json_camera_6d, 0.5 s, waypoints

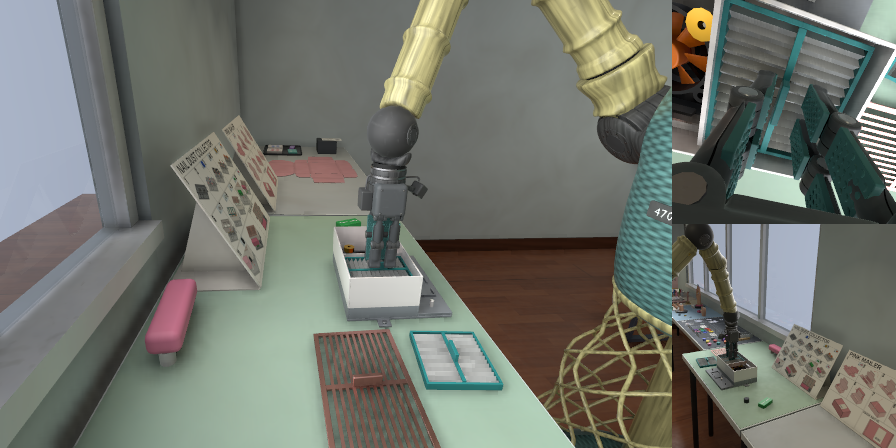R 85 58 728, -5 93 35, 13 36 -93, 24. Base. Camera 426, 4 -93 -36
{"arm": {"position": [0.085, 0.058, 0.728], "rotation": [0.990, -0.003, 0.140, 0.132, 0.356, -0.925], "gripper": 0.024}, "base": [0.000, 0.000, 0.000]}

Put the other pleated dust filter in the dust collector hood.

{"arm": {"position": [0.124, 0.063, 0.667], "rotation": [0.798, -0.181, 0.575, 0.601, 0.309, -0.737], "gripper": 0.024}, "base": [0.000, 0.000, 0.000]}
